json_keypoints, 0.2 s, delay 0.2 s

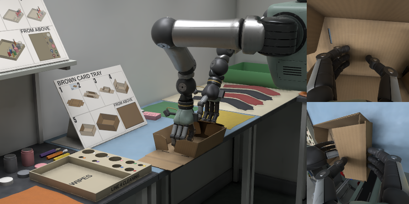R 465 -108 86, 4 53 -84, -6 -84 -53, 52, tips 0 -36 145, 23 33 147, 0 33 147, -23 33 147. L 470 43 21, 0 3 -100, -8 -100 -3, 39, tips 0 29 145, 23 -28 147, 0 -28 146, -23 -28 147. Base. Camera -358 1613 646, 51 -82 -25, -85 -52 -1
{"right": {"points": [460.0, -172.4, 187.8, 466.7, -78.2, 105.6, 462.7, -138.5, 67.3], "thumb": [0.0, -36.0, 145.1], "index": [23.0, 32.8, 147.1], "middle": [0.0, 33.2, 146.7], "ring": [-23.0, 33.0, 146.8]}, "left": {"points": [470.1, 40.3, 141.1, 467.5, 13.9, 20.3, 472.0, 73.0, 21.9], "thumb": [0.0, 28.8, 144.7], "index": [23.0, -28.3, 146.5], "middle": [0.0, -28.3, 146.5], "ring": [-23.0, -28.3, 146.5]}, "base": [0.0, 0.0, 0.000]}

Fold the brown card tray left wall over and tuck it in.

{"right": {"points": [460.8, -168.0, 184.3, 467.4, -76.7, 99.3, 463.5, -135.9, 63.6], "thumb": [0.0, -33.5, 145.2], "index": [23.0, 32.9, 147.1], "middle": [0.0, 33.4, 146.6], "ring": [-23.0, 32.9, 146.9]}, "left": {"points": [470.0, 39.2, 133.7, 466.8, 11.3, 12.4, 471.7, 77.7, 15.3], "thumb": [0.0, 36.5, 146.7], "index": [23.0, -28.4, 146.5], "middle": [0.0, -28.4, 146.5], "ring": [-23.0, -28.4, 146.5]}, "base": [0.1, 0.0, 0.000]}
